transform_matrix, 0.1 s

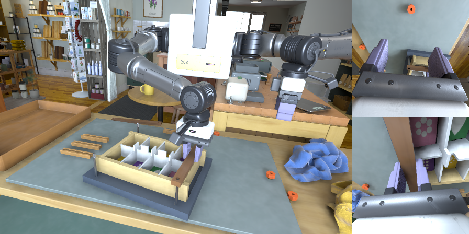R 571 57 123, 0 0 -100, -17 -98 0, 23. L 460 300 250, 0 0 -100, 98 -17 0, 77. Base. Camera 1085 98 454, -91 -17 -39, -21 98 6
right matrix: 0.985 -0.174 -0.002 0.571 -0.174 -0.985 -0.001 0.057 -0.002 0.001 -1.000 0.123; gripper: 0.023
left matrix: 0.174 0.985 0.003 0.460 0.985 -0.174 -0.001 0.300 0.000 0.003 -1.000 0.250; gripper: 0.077
base: 0.000 0.000 0.000

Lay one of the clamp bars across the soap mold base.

right matrix: 0.985 -0.174 -0.002 0.571 -0.174 -0.985 -0.001 0.057 -0.002 0.002 -1.000 0.118; gripper: 0.013
left matrix: 0.174 0.985 0.003 0.460 0.985 -0.174 -0.001 0.300 -0.001 0.003 -1.000 0.250
